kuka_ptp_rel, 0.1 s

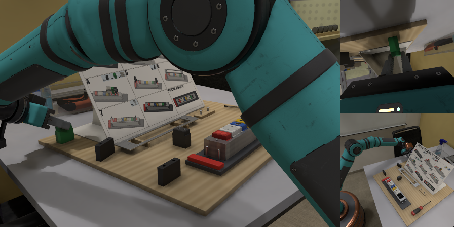R joints -37 37 73 -59 81 109, 907 409 62, 49 -69 -53, 82 57 1, 21. Camera 61 414 335, 90 -32 -30, -35 -94 -3

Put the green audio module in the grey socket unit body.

PTP_REL {A1 -0.02, A2 -0.42, A3 -0.64, A4 0.14, A5 0.56, A6 -0.90}
GRIP(0.0)
